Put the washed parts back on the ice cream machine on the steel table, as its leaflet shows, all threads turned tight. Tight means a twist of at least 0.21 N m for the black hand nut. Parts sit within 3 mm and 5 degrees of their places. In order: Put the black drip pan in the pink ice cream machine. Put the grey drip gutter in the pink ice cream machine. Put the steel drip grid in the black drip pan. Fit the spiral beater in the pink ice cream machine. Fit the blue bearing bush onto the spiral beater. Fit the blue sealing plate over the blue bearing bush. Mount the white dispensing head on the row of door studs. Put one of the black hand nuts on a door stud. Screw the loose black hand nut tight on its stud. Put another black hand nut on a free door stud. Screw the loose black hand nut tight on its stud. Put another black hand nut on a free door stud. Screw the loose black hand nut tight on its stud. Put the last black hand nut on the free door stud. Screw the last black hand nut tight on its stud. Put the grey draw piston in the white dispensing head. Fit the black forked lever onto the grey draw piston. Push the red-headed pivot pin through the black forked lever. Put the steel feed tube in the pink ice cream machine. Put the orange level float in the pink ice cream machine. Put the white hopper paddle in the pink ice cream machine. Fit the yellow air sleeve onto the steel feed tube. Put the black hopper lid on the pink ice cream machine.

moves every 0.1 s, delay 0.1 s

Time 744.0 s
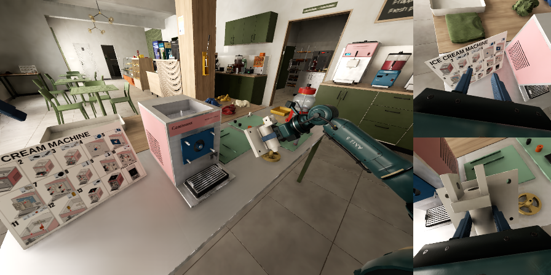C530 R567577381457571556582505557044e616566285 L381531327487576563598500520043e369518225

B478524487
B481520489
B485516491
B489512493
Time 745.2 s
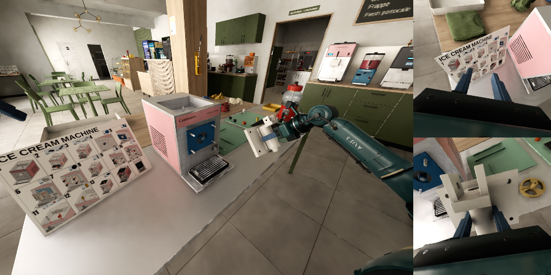C530 R566577381457571556582505557044e615566286 L381531327487576563598500520043e369518225

R476503494509499506500
R451507487518498512500
R442509483521497515500
R442506483522496516500
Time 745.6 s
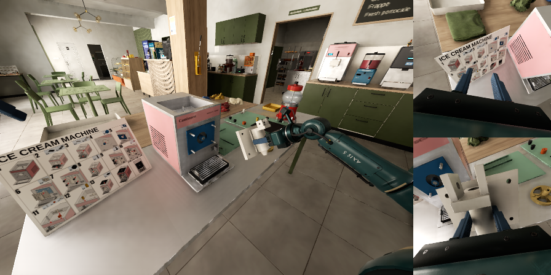C530 R550580377447551568580504559044e618571279 L381531327487576563598500520043e369518225

R443506483521496515500
R443505482521496515500
R446504485520496514500
R451503490517497512500
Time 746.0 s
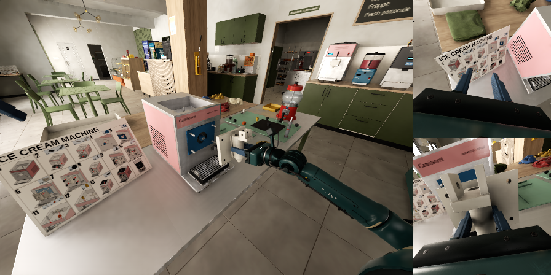C530 R525583371436515575576501565044e608592274 L381531327487576563598500520043e369518225

R460502500512498508500
R466501508507499505500
R473499516504499503500
R478499519
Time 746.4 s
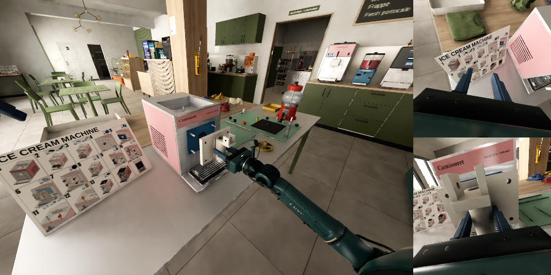C530 R510584374434500575575499566044e593603277 L381531327487576563598500520043e369518225

R488499513
hold
R501498500
hold
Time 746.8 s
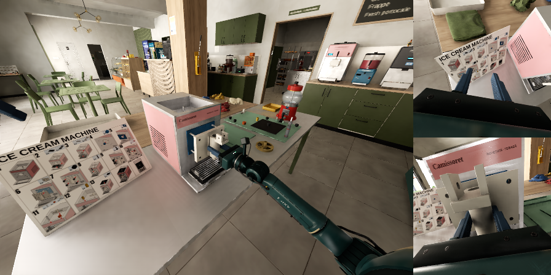C530 R507584377433500575575499567044e590603280 L381531327487576563598500520043e369518225

hold
hold
R501499500
hold
R501498500
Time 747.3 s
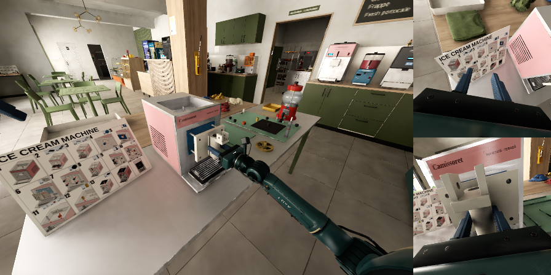C530 R507584377433500575575499567044e590603280 L381531327487576563598500520043e369518225

R500498500
hold
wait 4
R500499501
R498499502
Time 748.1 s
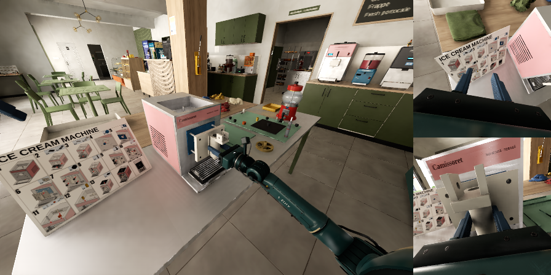C530 R507584378433500575575499567044e590602280 L381531327487576563598500520043e369518225

R497498503
R496498504
R496499504
R496499504
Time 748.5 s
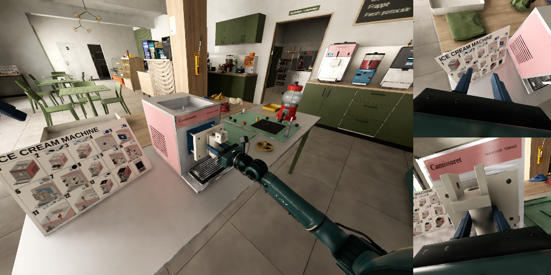C530 R505584380433500575575499567044e588602282 L381531327487576563598500520043e369518225

R496498504500501500500
R496498503
R496499503
R496499504
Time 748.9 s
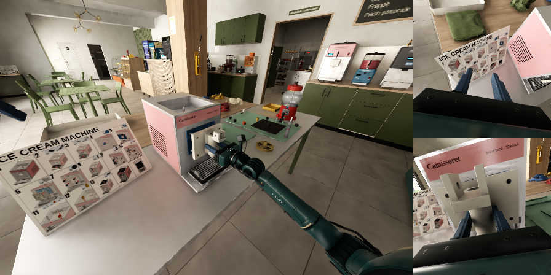C530 R503584382434500575575499566044e585603283 L381531327487576563598500520043e369518225

R497499504
R497499504
R496499504
R496499504
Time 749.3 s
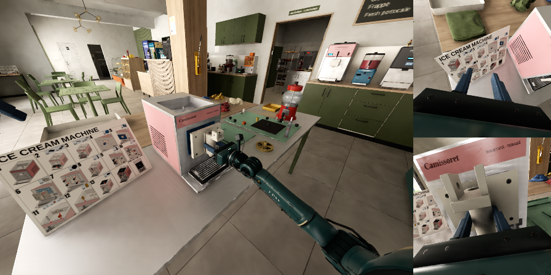C530 R502584383434500575575499566044e584603285 L381531327487576563598500520043e369518225

R496499504
R496499504
R496499504
R496499504
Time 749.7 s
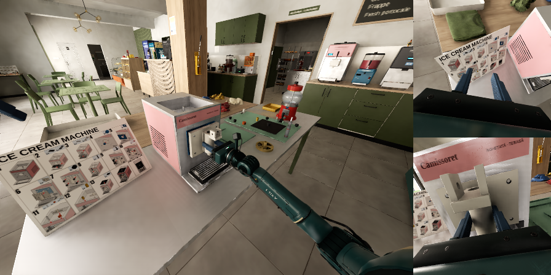C530 R500584385434500575575499566044e582602287 L381531327487576563598500520043e369518225

R496499504
R496499503
R496499504
R496499504
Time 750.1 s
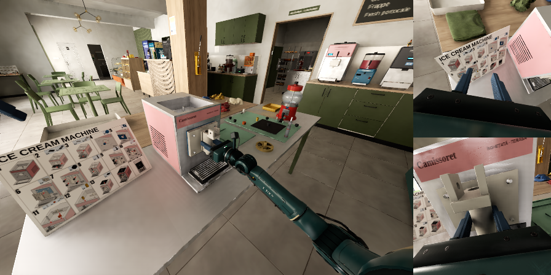C530 R499584387434500575575499566044e580602289 L381531327487576563598500520043e369518225

R497499503
hold
hold
R499499501
R500500500500500500518
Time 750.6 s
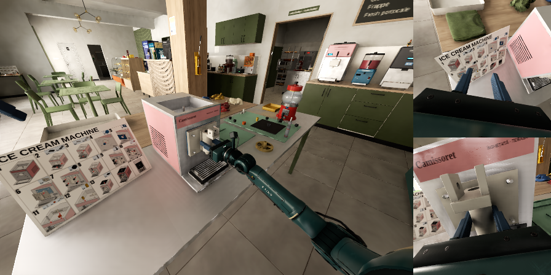C530 R498584387434500575575499566044e580602289 L381531327487576563598500520043e369518225

R500500499
hold
hold
hold
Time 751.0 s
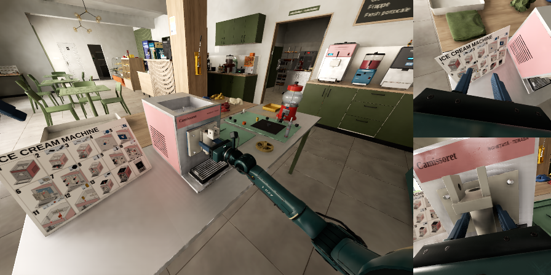C530 R499583387434500575575499566062e580602289 L381531327487576563598500520043e369518225

hold
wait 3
R500501500
hold
hold
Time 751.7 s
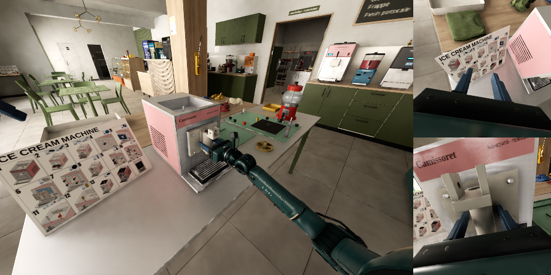C530 R499584387434500575575499566062e580602289 L381531327487576563598500520043e369518225

hold
R508500492
R515500483e519501486
R519500480e522501483
R520500481499500500500
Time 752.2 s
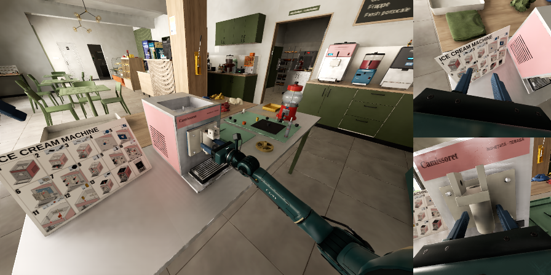C530 R504584381434500575575499566062e586602284 L381531327487576563598500520043e369518225

R526501484496502500500
R535503487492505500500
R547506491486509499500
R557508495481511499497e525492481
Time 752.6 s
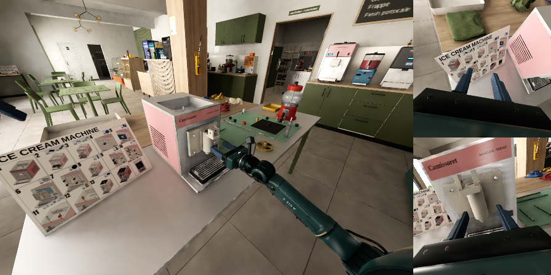C530 R516585375438508578579505562062e595603274 L381531327487576563598500520043e369518225

R560509496480512499500e529484486
R561509496479513498500
R562509495478513498500
R562509494478513498500
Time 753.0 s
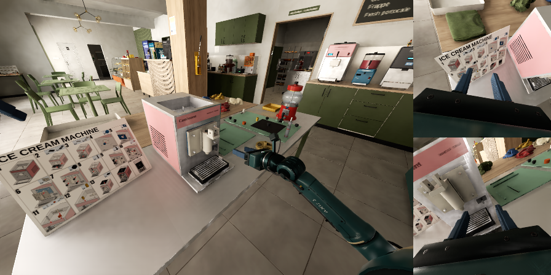C530 R543588373454533582589519542059e608595268 L381531327487576563598500520043e369518225

R561509494479513498500
R562509494479513499497
R562509493479513499500
R562509492479513498500
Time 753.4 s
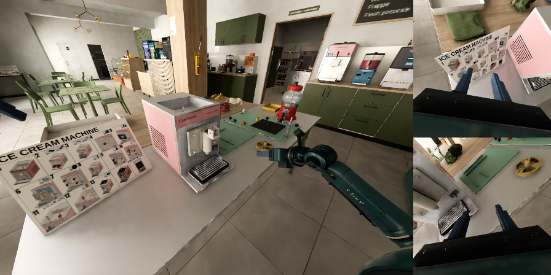C530 R573592370471562573595528514056e618583265 L381531327487576563598500520043e369518225

R562508492478513498500
R561508491478513498500
R560508491479513498500
R561507491479513498497
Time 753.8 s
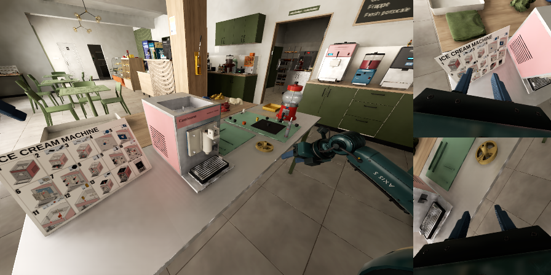C530 R596595366484581556596526490056e623572266 L381531327487576563598500520043e369518225

R560506490479513498500
R559506490479513498500
R560506490479513498500
R558505491480512497497
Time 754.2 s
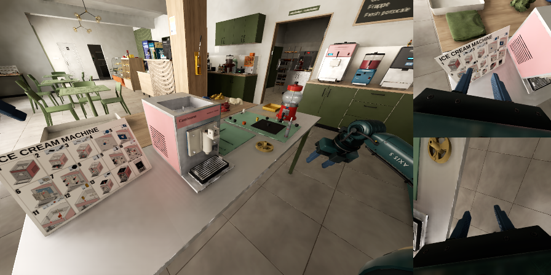C530 R626598361495596526591515460053e623564274 L381531327487576563598500520043e369518225

R549504492483510498500
R541503493485509498500
R536502494487508497500
R522501497492504497500
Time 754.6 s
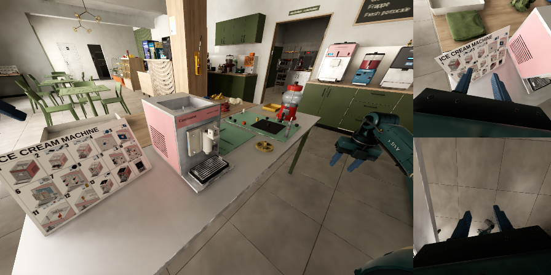C530 R644600357498600505585505447050e615560289 L381531327487576563598500520043e369518225

R507500500497501498500
hold
hold
hold
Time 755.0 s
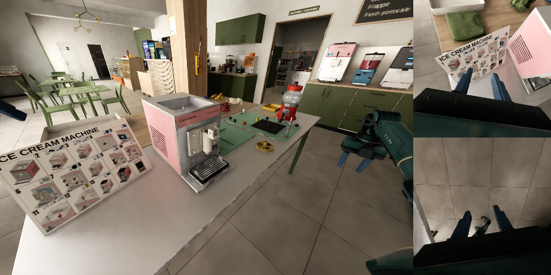C530 R648600357500600500583500445050e614558291 L381531327487576563598500520043e369518225

hold
hold
R500500501
hold
R499500501
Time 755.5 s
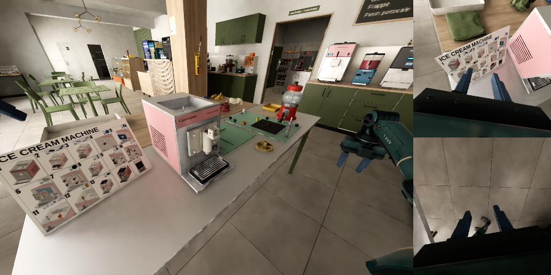C530 R648600357500600501583500445050e614558291 L381531327487576563598500520043e369518225

hold
R500500500
B500499501
B501497502
B502495504
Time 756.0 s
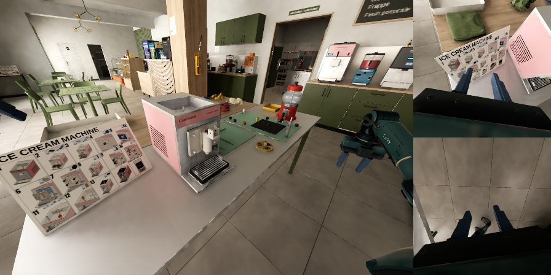C530 R647600357500600501583500445050e614558291 L381531327487576563598500520043e369518225

B502492507
B503488510
B504485513
B504483515
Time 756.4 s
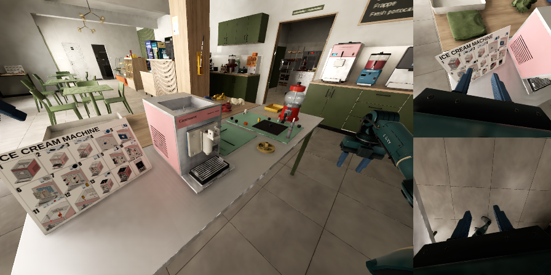C530 R647600357500600501583500445050e614558291 L381531327487576563598500520043e369518225

B505480517
B506477519
B507475521
B507474523
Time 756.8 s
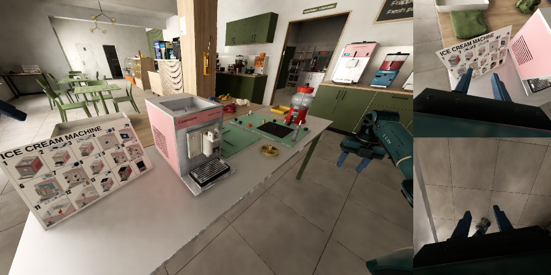C530 R647600357500600501583500445050e614558293 L381531327487576563598500520043e371518224

B508472525
B508469527
B509467528
B509466529
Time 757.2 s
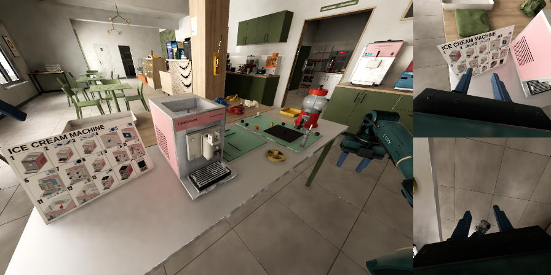C530 R647600357500600501583500445050e614558293 L381531327487576563598500520043e371518224

B510464531
B510463532
B511462533
B511462533
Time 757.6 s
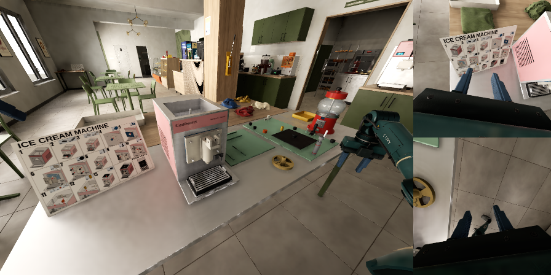C530 R647600357500600501583500445050e615558294 L381531327487576563598500520043e371518224

B511462533
B511462533
B511461533
B510462533
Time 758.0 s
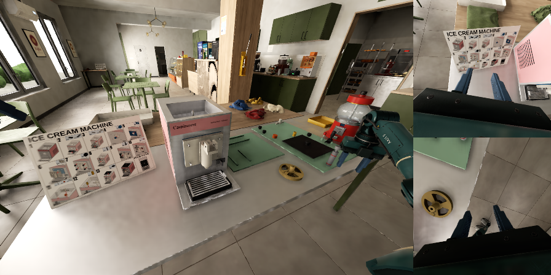C530 R647600357500600500583500445050e613558291 L381531327487576563598500520043e369518225

B510462533
B510463532
B510464531
B510465530
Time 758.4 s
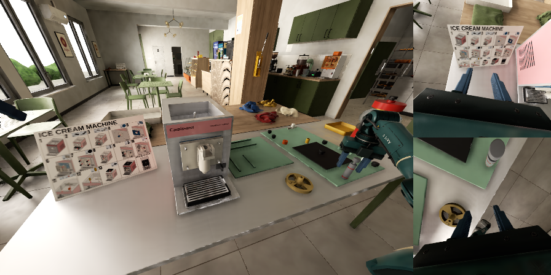C530 R647600357500600501583500445050e614558293 L381531327487576563598500520043e371518224

B510466529
B509468528
B508470526
B507472524
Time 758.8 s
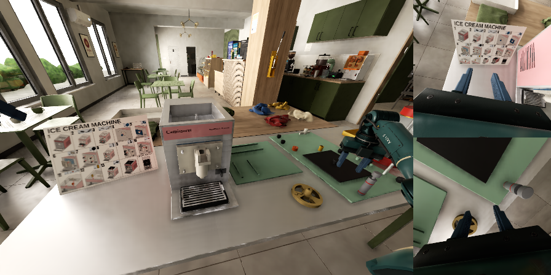C530 R647600357500600500583500445050e614558293 L381531327487576563598500520043e371518224

B507474522
B506477520
B506479518
B505482516
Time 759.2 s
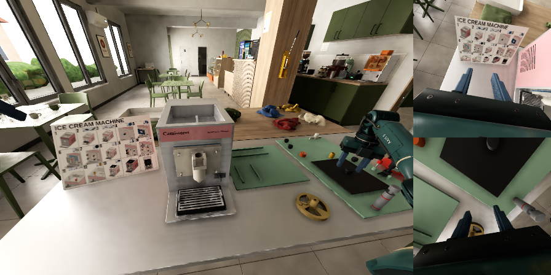C530 R647600357500600500583500445050e614558292 L381531327487576563598500520043e370518224

B504484514
B503487511
B502490508
B502493506
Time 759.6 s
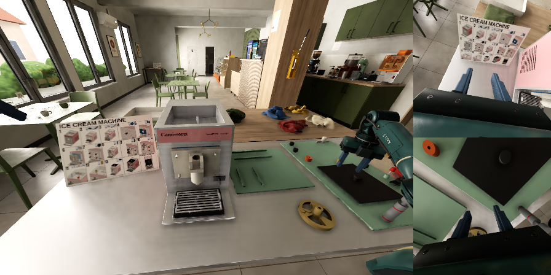C530 R647600357500600500583500445050e613558291 L381531327487576563598500520043e369518225

B501496504
hold
B499498502
B499495504
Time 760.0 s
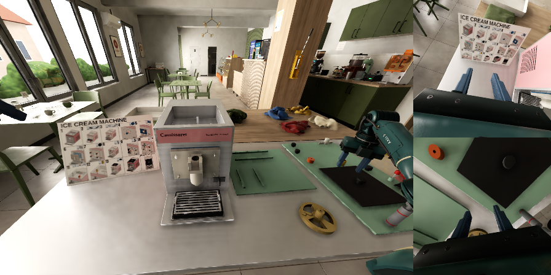C530 R647600357500600501583500445050e614558291 L381531327487576563598500520043e370518225

B498492507
B497489509
B496486512
B495483515
